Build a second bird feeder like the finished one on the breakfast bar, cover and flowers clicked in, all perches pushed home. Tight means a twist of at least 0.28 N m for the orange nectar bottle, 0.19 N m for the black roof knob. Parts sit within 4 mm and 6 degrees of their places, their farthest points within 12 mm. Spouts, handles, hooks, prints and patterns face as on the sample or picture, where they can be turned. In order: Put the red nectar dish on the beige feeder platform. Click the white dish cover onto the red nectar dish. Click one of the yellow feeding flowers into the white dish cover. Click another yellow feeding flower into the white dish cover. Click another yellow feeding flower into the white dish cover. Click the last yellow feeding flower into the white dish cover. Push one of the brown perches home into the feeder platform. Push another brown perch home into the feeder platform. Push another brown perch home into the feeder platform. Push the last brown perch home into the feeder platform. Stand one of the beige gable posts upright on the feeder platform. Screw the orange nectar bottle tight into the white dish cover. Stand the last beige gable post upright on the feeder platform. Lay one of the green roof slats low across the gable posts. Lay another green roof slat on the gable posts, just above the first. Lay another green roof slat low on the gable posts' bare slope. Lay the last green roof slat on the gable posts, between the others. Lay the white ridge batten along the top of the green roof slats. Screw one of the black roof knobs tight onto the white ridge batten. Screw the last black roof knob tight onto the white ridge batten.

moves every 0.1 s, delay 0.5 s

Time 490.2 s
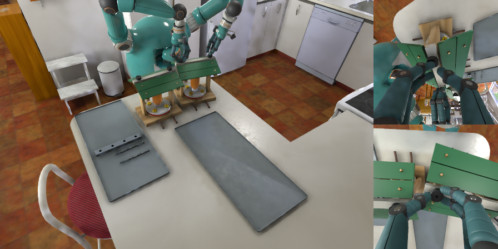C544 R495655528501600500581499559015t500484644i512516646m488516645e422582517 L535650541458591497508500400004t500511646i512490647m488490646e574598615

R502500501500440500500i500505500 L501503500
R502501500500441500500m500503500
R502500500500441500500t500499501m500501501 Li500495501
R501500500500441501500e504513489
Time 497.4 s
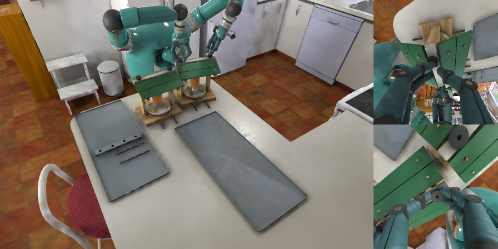C544 R496655528500600500404500527015t500484644i512516645m488517646e426597503 L535650541458591497508500400004t500511646i512490647m488490646e574598615

R500504499500518500500
R500504499500518500500 Li500496502
R500505499500518500500
R500505500500518500500
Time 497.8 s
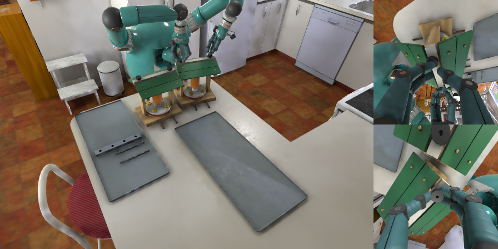C544 R496655528500600500414500551015t500484644i512516645m488517646e425596504 L535650541458591497508500400004t500511646i512490647m488490646e574598615

R500505500500517500500
R501505500500517500500
R501505499500518500500
R500505499500518500500
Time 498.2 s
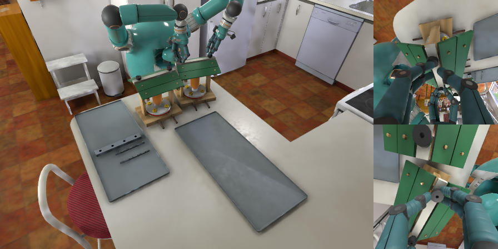C544 R496655528500600500431500572015t500484644i512516645m488517646e425594506 L535650541458591497508500400004t500511646i512490647m488490646e574598615

R500505500500517500500
R500505500500517501500
R500505500500518501500 Li500495502
R500505499499518500500
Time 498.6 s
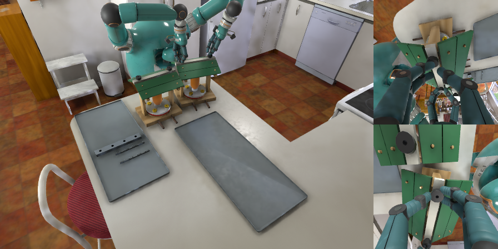C544 R496655528501600500452500588015t500484644i512516645m488517646e424592507 L535650541458591497508500400004t500511646i512490646m488490646e574598615

R500505499499517500500
R500505500500517500500t500523489m500479491
R500505500500518501500
R500505499500518501500
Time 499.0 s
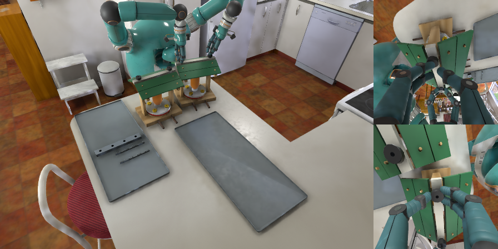C544 R495655528501600500477500597015t500484644i512516645m488517646e424591509 L535650541458591497508500400004t500511646i512490646m488490646e574598615

R500505500500518500500
R500505500500518500500
R500505500500518500500
R500505499500517501500
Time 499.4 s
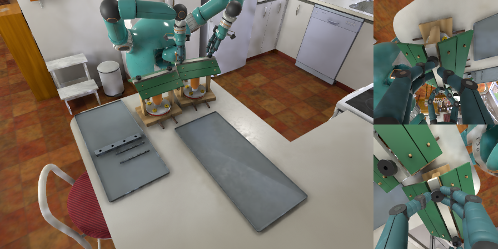C544 R495655528501600500503500600015t500484644i512516645m488517646e423589510 L535650541458591497508500400004t500511646i512490646m488490646e574598615

R500505499500518501500
R500505500500521501500 L501503500
R500505500500523500500
R500505500500515500500
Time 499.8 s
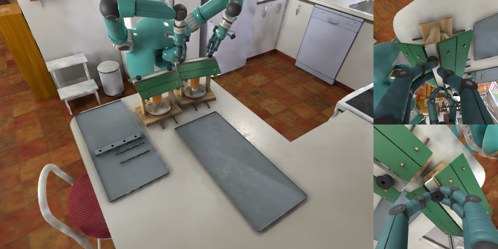C544 R495655528501600500530500595015t500484644i512516645m488517645e423587512 L535650541458591497508500400004t500511646i512490646m488490646e574598615

R500505499499506501500
hold
hold
R501503499t500518492i500487495m500484494
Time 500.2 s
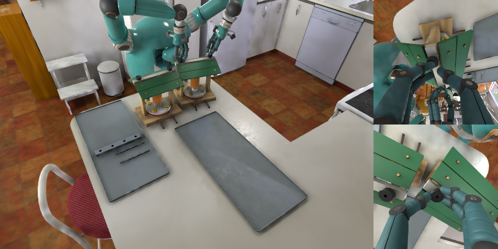C544 R495655528501600500556500583015t500484644i512516645m488517645e423585514 L535650541458591497508500400004t500511646i512490646m488490646e574598615

R501501499500498500500t500506498i500495499m500494499
R501499500500491500500t500499500i500501500m500501500
R501497500500481501500t500498500i500502500m500502500 Li500494503
R501498500500464501500t500498500i500503500m500503500
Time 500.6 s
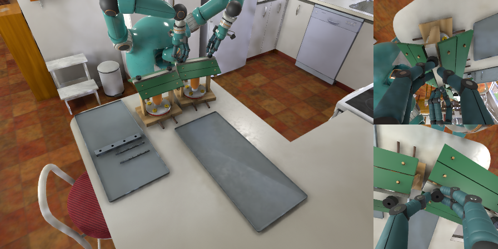C544 R495655528501600499567500574015t500484644i512516645m488517645e423584516 L535650541458591497508500400004t500511646i512490646m488490646e574598615

R501499500500450500500t500497499i500504499m500503499
R501500500500443500500t500493500i500506500m500507500e503514486
R502500500500442501500t500492500m500506500 Li500495502
R502500500500442501500t500494501i500504501m500504501
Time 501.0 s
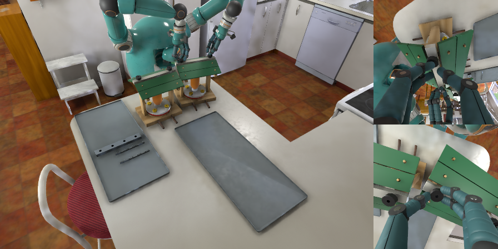C544 R495654528501600500560500580019t500482645i512518646m488518646e422584515 L535650541458591497508500400004t500511646i512490646m488490646e574598615

R501501500500442500500e503514487
R501501500500442500500
R501500501500442501500i500501500 L501503500
R501501501500442501500 L501503500
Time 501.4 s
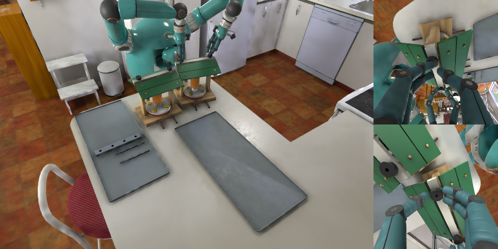C544 R495654528501600499492501600029t500477645i512523646m488523646e423589510 L535650541458591497508500400004t500511646i512490647m488490646e574598615

R501501501500441500500e505515490
R501501501500442500500
R500500501500443501500
R500500501500442501500e506515492 Li500496502
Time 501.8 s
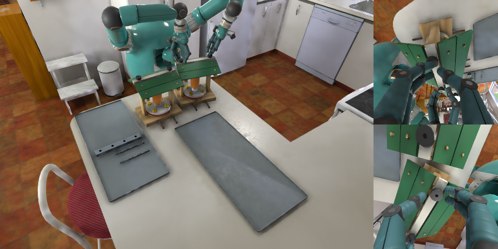C544 R496654528501600499420501560036t500472645i512525646m488526647e425595505 L535650541458591497508500400004t500511646i512490647m488490646e574598615

R500500501500442500500
R500500501500442500500
R500501500500442501500e507514494 Li500496501
R500501501500442501500
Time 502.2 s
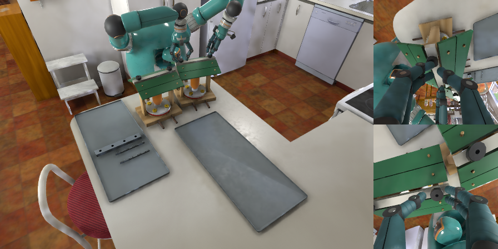C544 R496654529501600499403501478036t500472645i512526646m488526647e427602500 L535650541458591497508500400004t500511646i512490647m488490646e574598615

R499500501500442500500
R499500500500443500500e504513495
R499501499500442501500e501503499
R500501499500442501500e500501499
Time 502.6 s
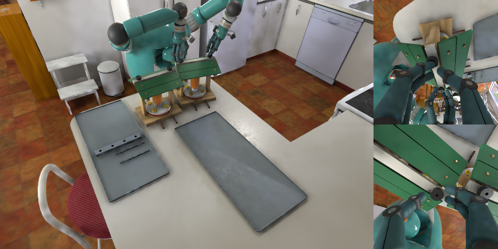C544 R495654529501600500453500412036t500472645i512526646m488526647e430609497 L535650541458591497508500400004t500511646i512490647m488490646e574598615

R500500499500443500500e499500500
R500501499500449500500e498499500 L501503500
R500500499499457500500e497494502 L501503500i500496502
R500503499500470501500
